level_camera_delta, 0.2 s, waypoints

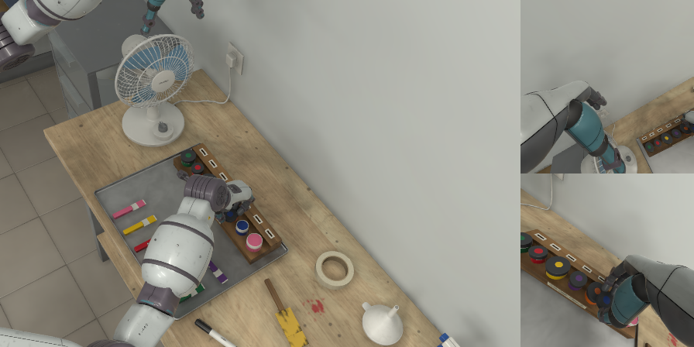R 63 1269 820, -1 100 0, 76 1 65, 36, tips 22 29 153, 34 85 154, 9 85 154. L -116 790 1045, 0 100 0, -80 0 -60, 119, tips 21 14 152, 30 -130 154, 6 -130 154. Base. Camera 1371, 9 79 60, 99 -12 0

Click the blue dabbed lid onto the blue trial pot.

R532505486499508499485t500505499i499498500m500499500 L500500500 B500500500
